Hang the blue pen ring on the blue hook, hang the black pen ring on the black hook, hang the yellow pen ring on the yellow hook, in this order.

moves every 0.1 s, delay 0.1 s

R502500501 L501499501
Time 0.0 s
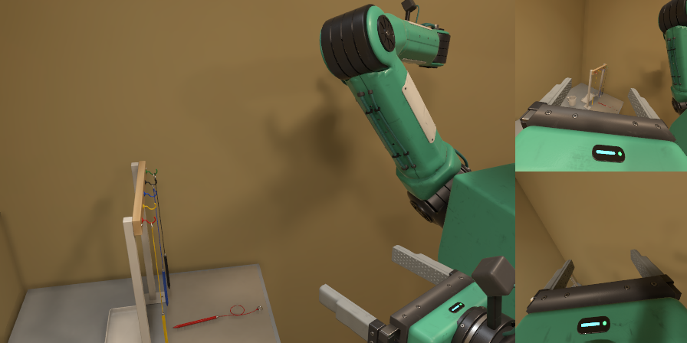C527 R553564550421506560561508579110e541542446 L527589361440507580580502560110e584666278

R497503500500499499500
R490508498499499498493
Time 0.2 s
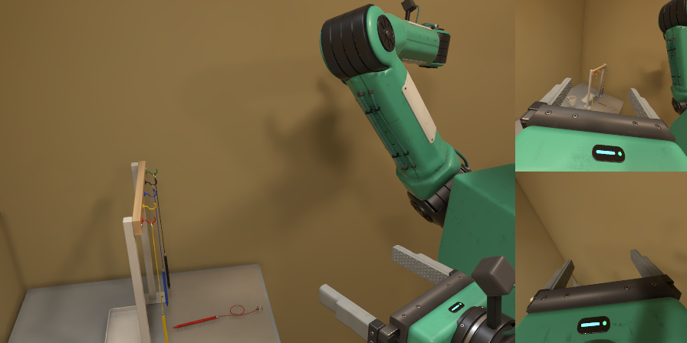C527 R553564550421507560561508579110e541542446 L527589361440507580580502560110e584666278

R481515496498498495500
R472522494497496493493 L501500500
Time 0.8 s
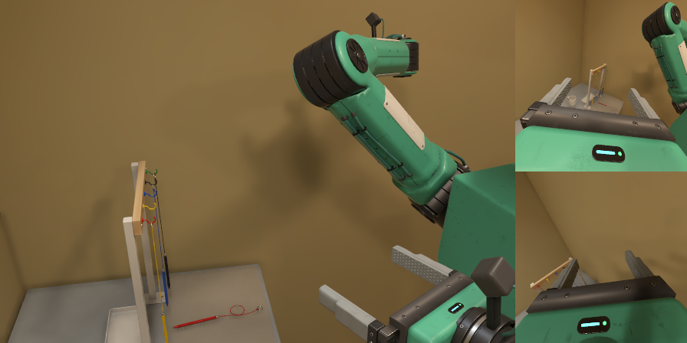C527 R534578546418522552554503584090e530552442 L527589361440507580580502560110e584666278

R461532491497493490500
R461532491497493491494
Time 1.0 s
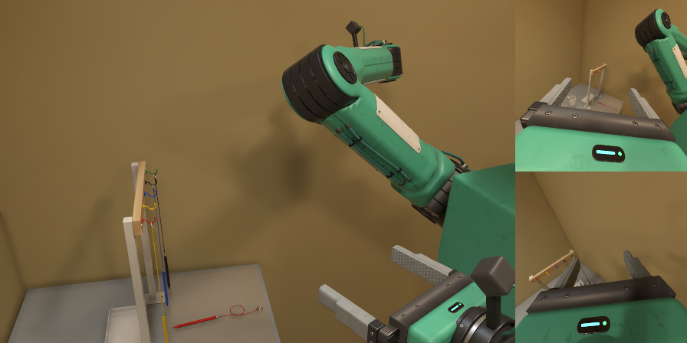C527 R523587544417531547549501587084e524560438 L527589361440507580580502560110e584666278

R460532491497493491500
R460532491497492491494
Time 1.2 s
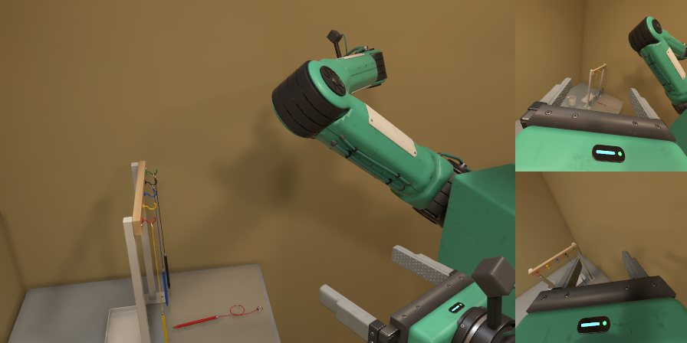C527 R516593542417536543546500589078e522563437 L527589361440507580580502560110e584666278

R460531490497492491500e489523490
R460531490497492491494
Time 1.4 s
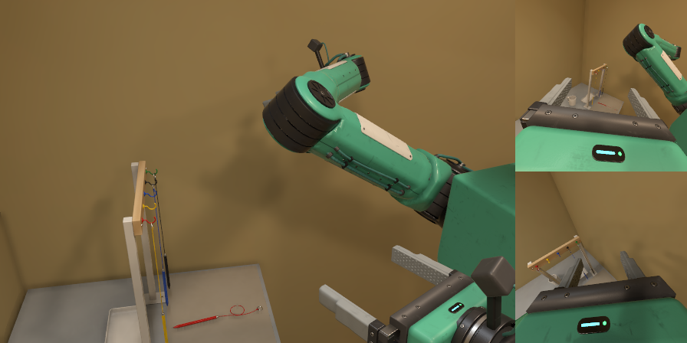C527 R506600540417542537541499591072e519568435 L527589361440507580580502560110e584666278

R461530490497491492500
R461531491497491492494
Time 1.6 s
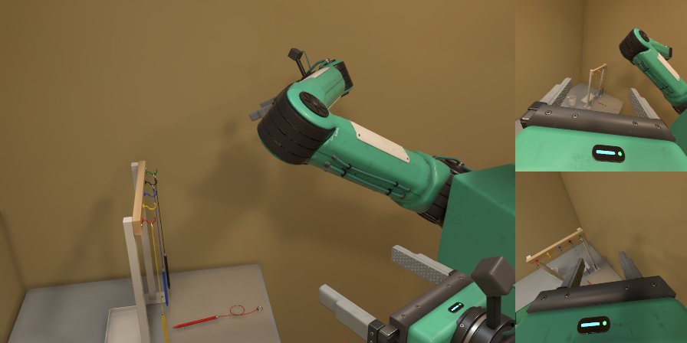C527 R497606538418549531535498594066e516573433 L527589361440507580580502560110e584666278

R460531491498491493500
R460531491498490494494e490519499
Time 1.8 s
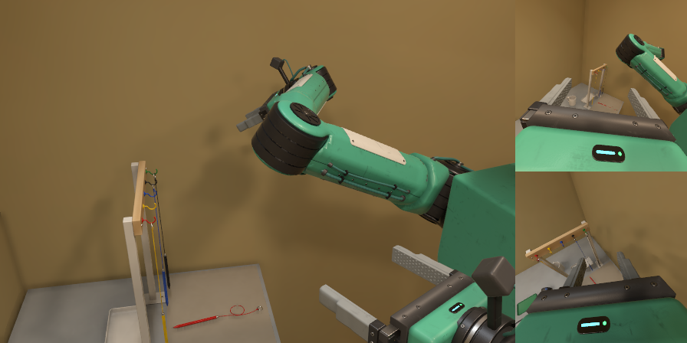C527 R488613536420554525529498596060e514578433 L528589361440507580580502560110e584666278

R460531490498489495500e491517502
R461530491498489495494e491517504
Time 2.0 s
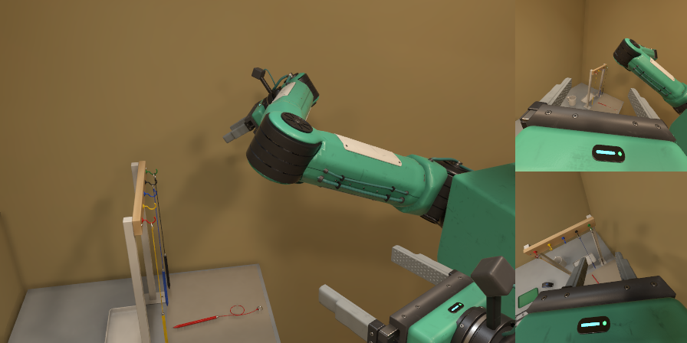C527 R479620534420558518521499598054e512582433 L527589361440507580580502560110e584666278

R460529490499489496500
R459528490499488498493
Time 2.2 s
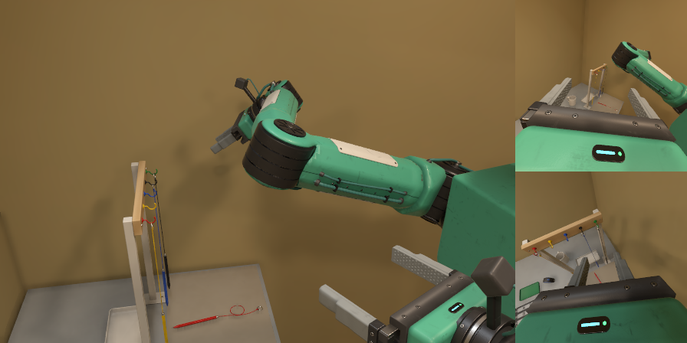C527 R470627532421561511513499599048e510585434 L527589361440507580580502560110e584666278

R460529491499488500500
R460529491499488502495
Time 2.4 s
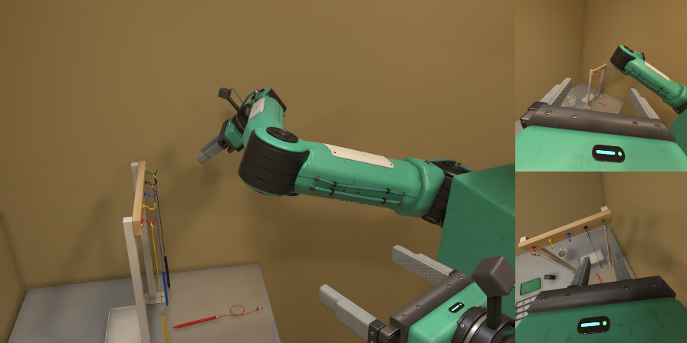C527 R459635529422562501501500600041e506591437 L527589361440507580580502560110e584666278

R462526491499489503500e491516512
R465523492500490504500e492515512
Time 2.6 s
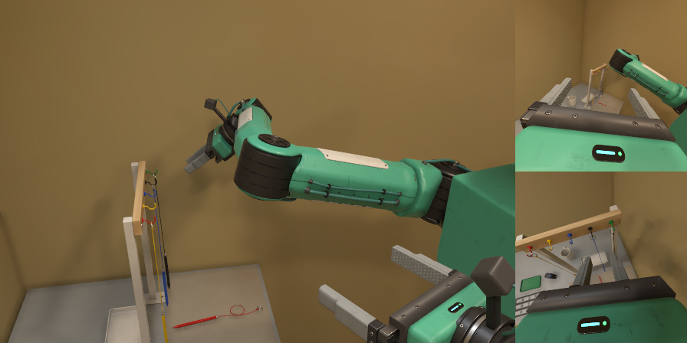C527 R450641527421561494493501600036e504595440 L527589361440507580580502560110e584666278

R472518493500492504500e493515510
R479513495500494503500e495512507
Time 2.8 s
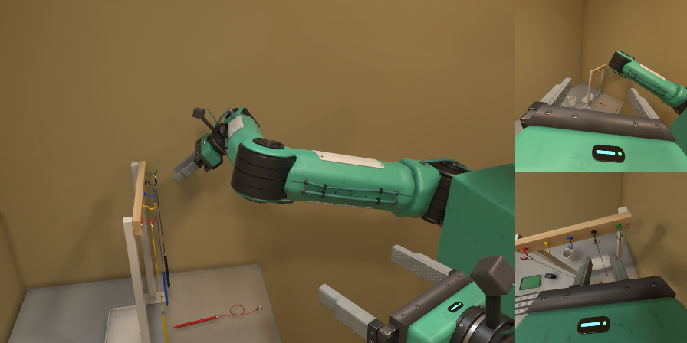C527 R445645526420559490488501599036e503596441 L527589361440507580580502560110e584666278

R488507497500496502500e497507505
R497502499500499501497
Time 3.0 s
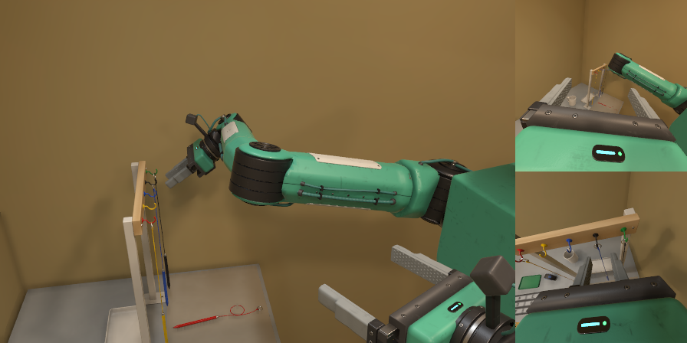C527 R440648525420558486483501599036e502599443 L527589361440507580580502560110e584666278

R501499500500500501497
hold
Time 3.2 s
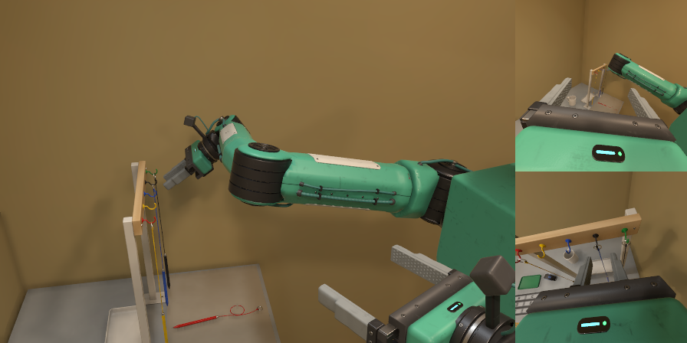C527 R440648525419557486483501599033e502600443 L527589361440507580580502560110e584666278

hold
hold
hold
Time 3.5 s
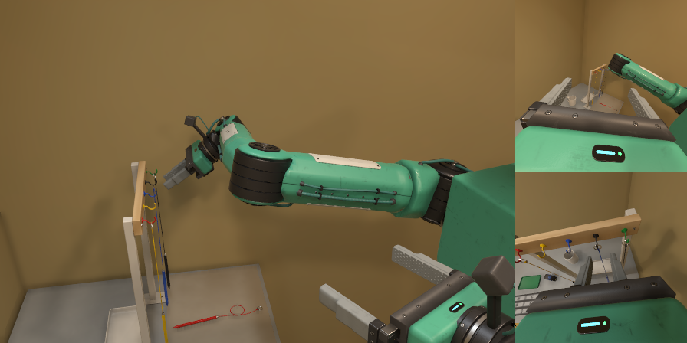C527 R440648525419557486483500599033e502600444 L527589361440507580580502560110e584666278

hold
R502498500
R503497500
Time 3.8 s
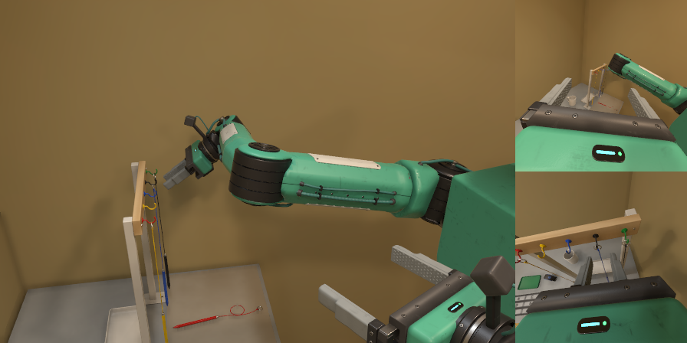C527 R440648525419557486483500599033e502600444 L527589361440507580580502560110e584666278

hold
hold
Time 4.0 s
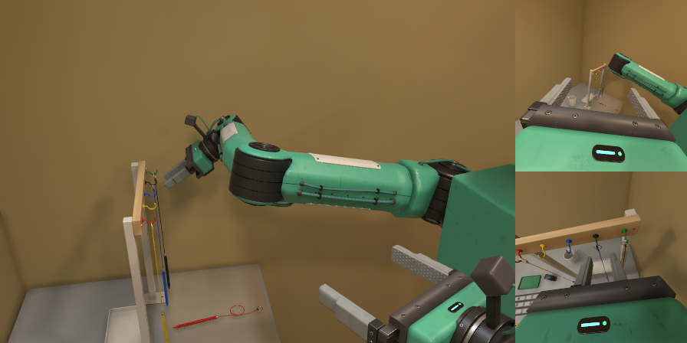C527 R440648525419557486483500599033e502599444 L527589361440507580580502560110e584666278

R501499499
R498500498
R495502497
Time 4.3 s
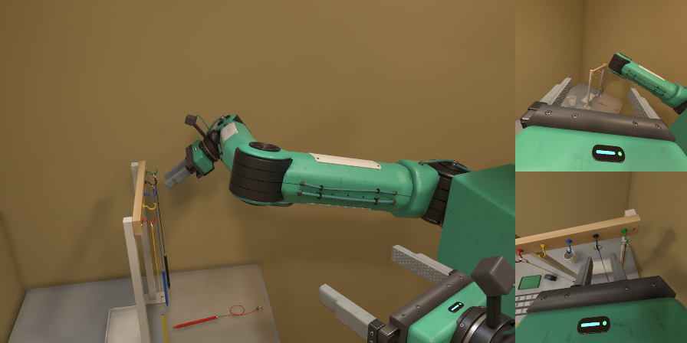C527 R440647525419557486483500599033e502599443 L527589361440507580580502560110e584666278

R492504496
R489505495
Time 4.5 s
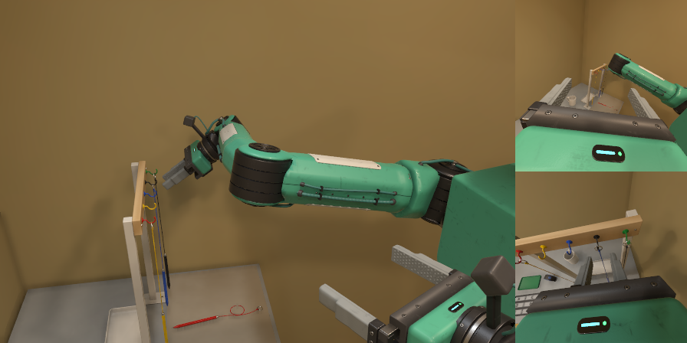C527 R438648524419557486483500599033e502600443 L527589361440507580580502560110e584666278

R487504495501500500500
R487503496
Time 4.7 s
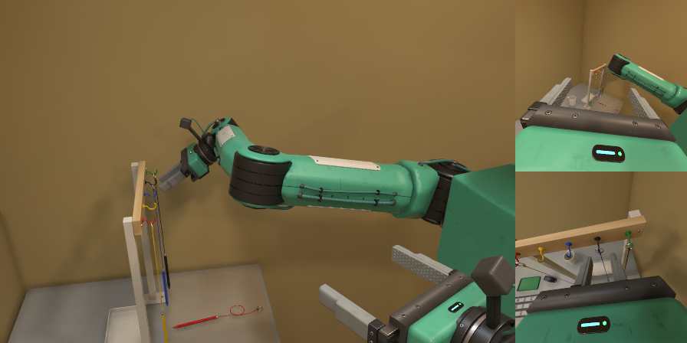C527 R436649523419557486483500599033e502601443 L527589361440507580580502560110e584666278

R490502497
R493501499
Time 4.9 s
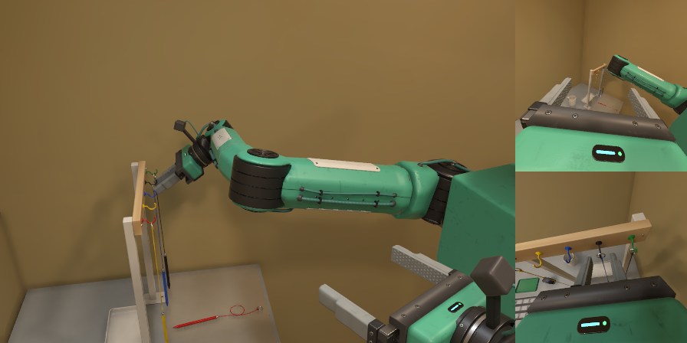C527 R433650522419558487483500599033e502602442 L527589361440507580580502560110e584666278

hold
R500499500
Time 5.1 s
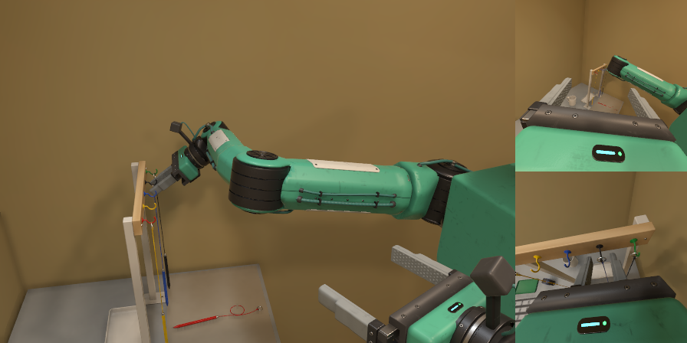C527 R431651522419558487483500599033e502603442 L527589361440507580580502560110e584666278

R501498499500500500497
hold
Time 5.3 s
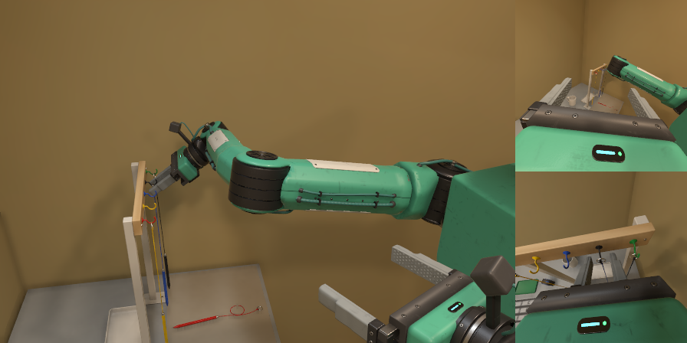C527 R430651522419558487483500599033e501603442 L527589361440507580580502560110e584666278

hold
R502499500500500500481
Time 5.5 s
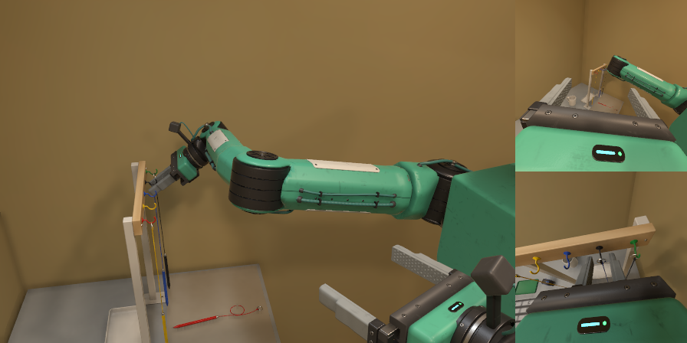C527 R430651521419558487483500599030e502603442 L527589361440507580580502560110e584666278

hold
hold
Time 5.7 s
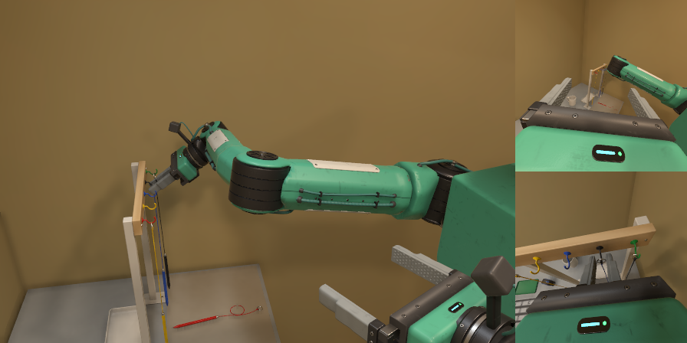C527 R430651521419558487483500599017e502603442 L527589361440507580580502560110e584666278

hold
R502499500500500500493
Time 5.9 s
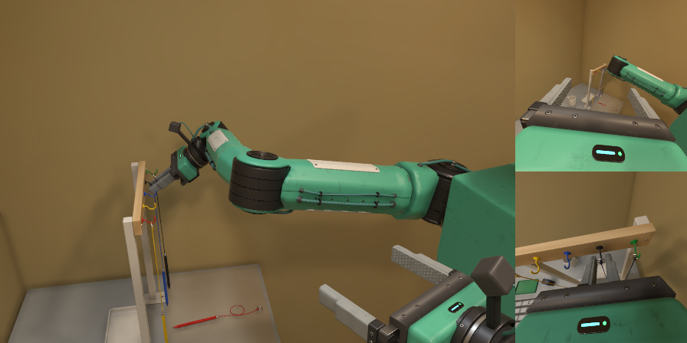C527 R430651521419558487483500599017e502603442 L527589361440507580580502560110e584666278

hold
hold
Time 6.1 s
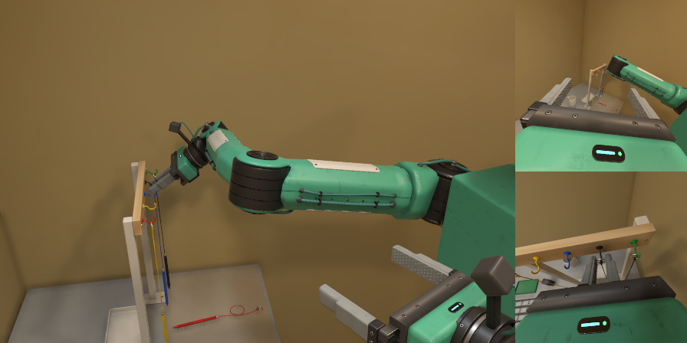C527 R430651521419558487483500599016e502603442 L527589361440507580580502560110e584666278

R501499500
hold
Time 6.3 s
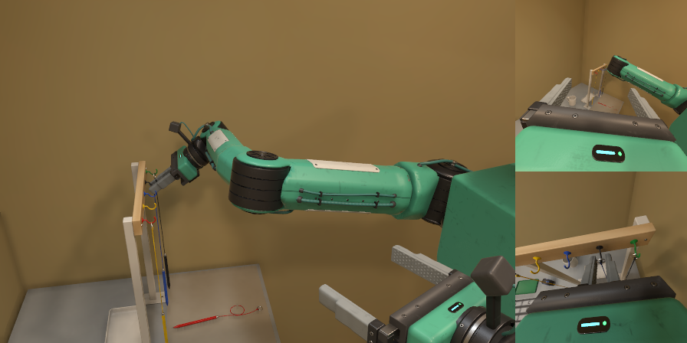C527 R431651521419558487483500599016e502603442 L527589361440507580580502560110e584666278

R502498501501500496500
R503497501502500490500
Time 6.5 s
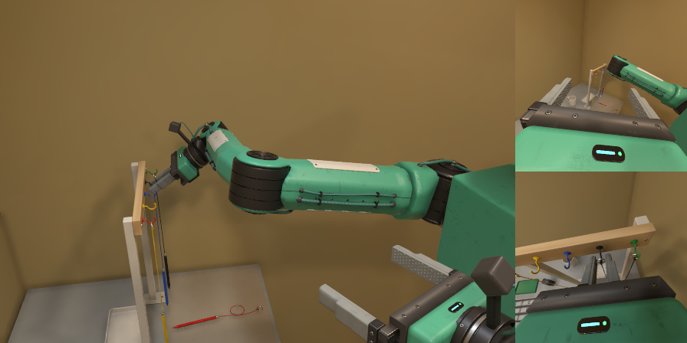C527 R430651521420558487483500599016e502603442 L527589361440507580580502560110e584666278

R503496501502500485500
R503496500502500483500
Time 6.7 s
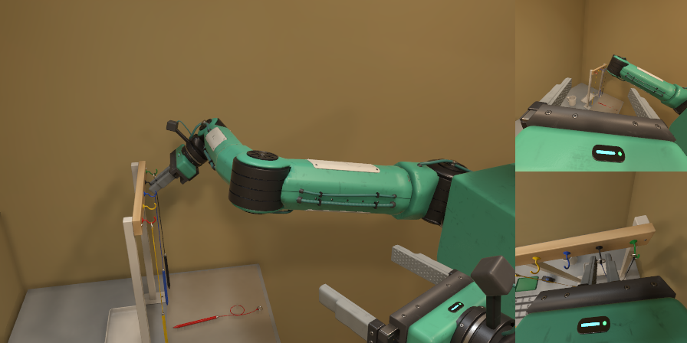C527 R431650522424563487483499599016e502603442 L527589361440507580580502560110e584666278

R504497501503500482500
R505497501504500481500
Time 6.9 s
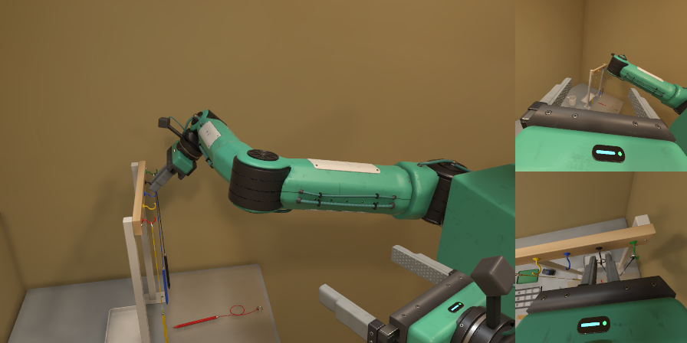C527 R431650522435575489483500599016e501603443 L527589361440507580580502560110e584666278

R505496501504500481500
R504495500503500481500
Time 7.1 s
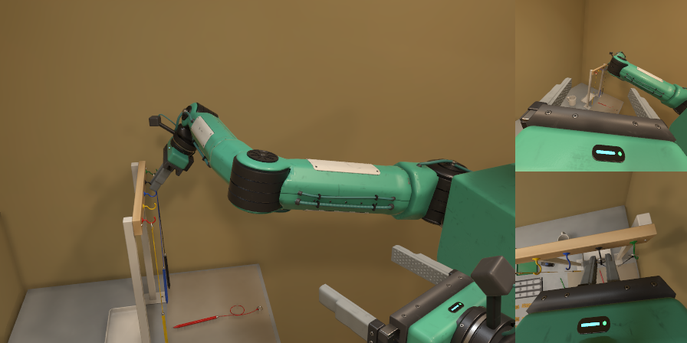C527 R432650522443582491483500599016e501603443 L527589361440507580580502560110e584666278

R504495500502500484500
R504495501502500488500
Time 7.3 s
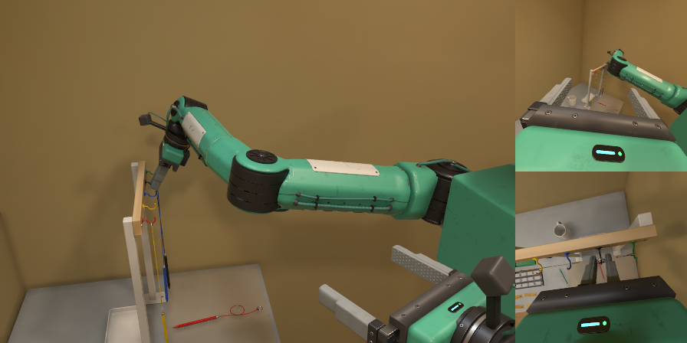C527 R432649522455589493483500599016e501604445 L527589361440507580580502560110e584666278

R504494501501500493500
R504492500
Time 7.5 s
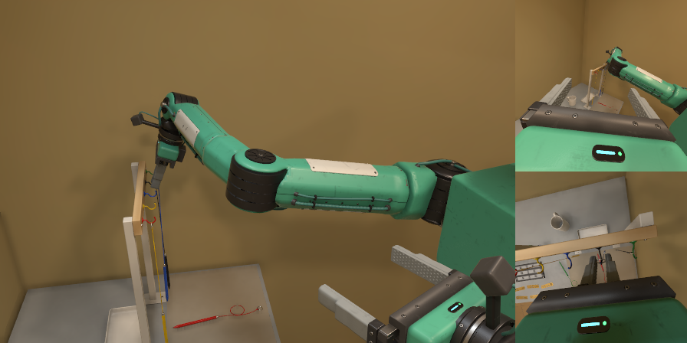C527 R433648522466594495484500599016e500604447 L527589361440507580580502560110e584666278

R505491499
R506491499
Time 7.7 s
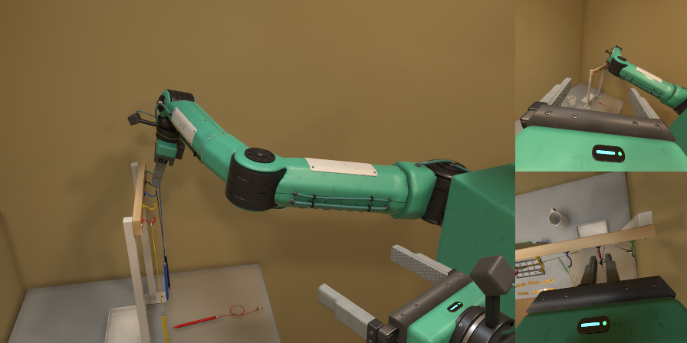C527 R434647523467594495484500599016e500604447 L527589361440507580580502560110e584666278

R509491498
R513491495
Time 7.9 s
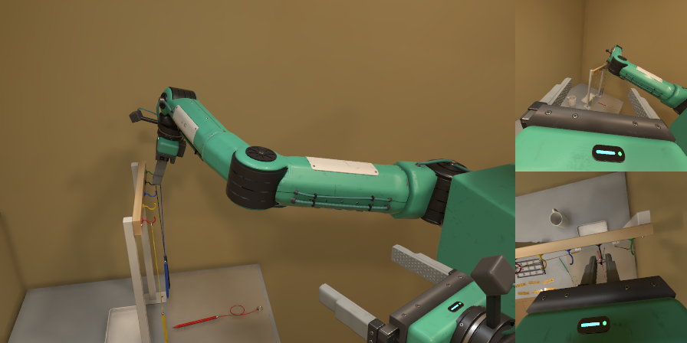C527 R435645522466594494484500599016e501602446 L527589361440507580580502560110e584666278

R513492491
R511494487
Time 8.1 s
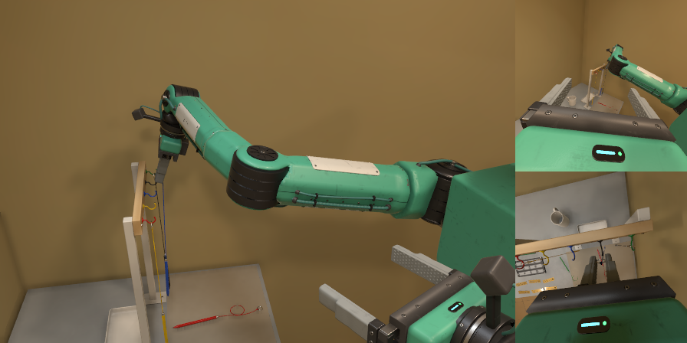C527 R437644522466594494483500599016e501602445 L527589361440507580580502560110e584666278

R509496484
R507498483
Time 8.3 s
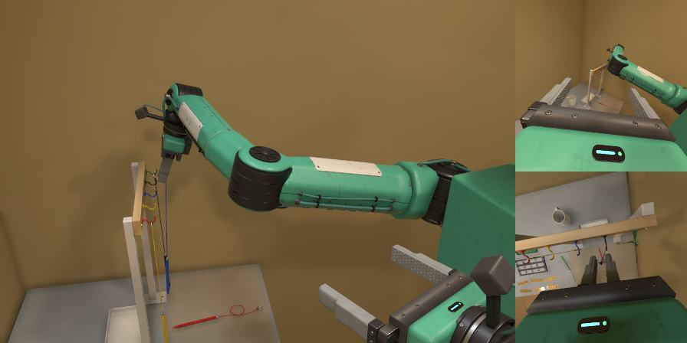C527 R439643519466594494484500599016e502601442 L527589361440507580580502560110e584666278

R503500482
R501501482
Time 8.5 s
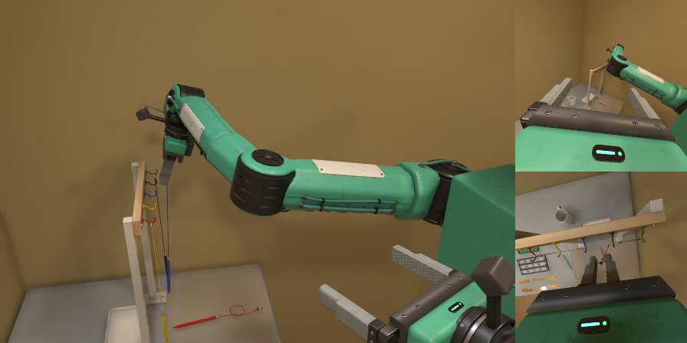C527 R440642515466594495484500599016e503601438 L527589361440507580580502560110e584666278

R498503484
R494505488
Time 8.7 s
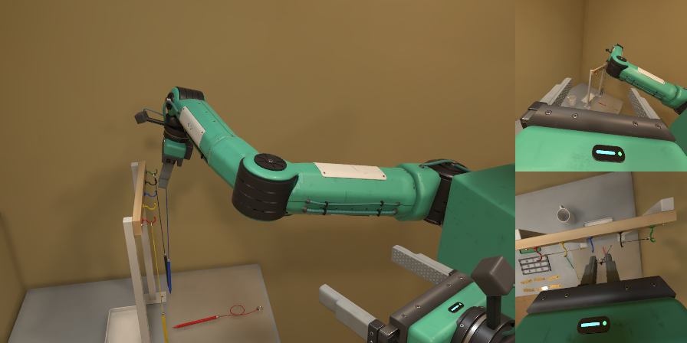C527 R440643511466594495483500599016e504602435 L527589361440507580580502560110e584666278

R495504492
hold
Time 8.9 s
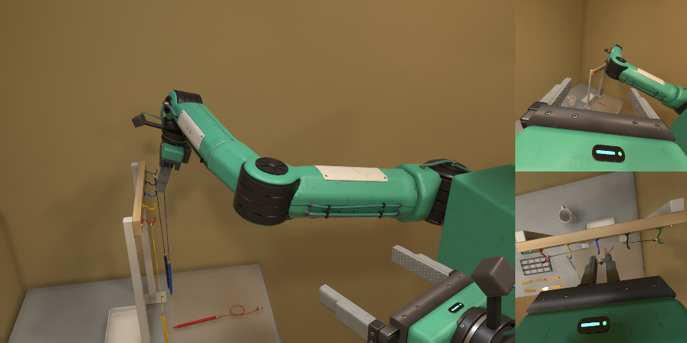C527 R439644508466594495484500599016e504603433 L527589361440507580580502560110e584666278

hold
hold
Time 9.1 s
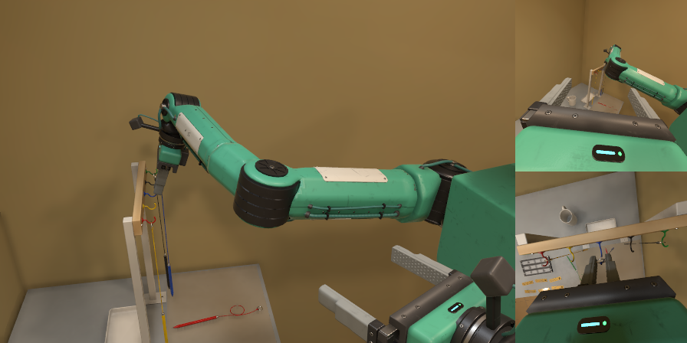C527 R438644508466594494483500599016e505603432 L527589361440507580580502560110e584666278

hold
R501499500
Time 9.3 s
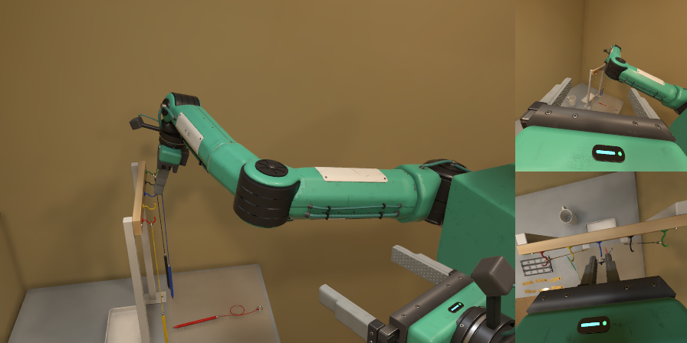C527 R438644508466594494483500599016e505603432 L527589361440507580580502560110e584666278

R499501501
R498503501
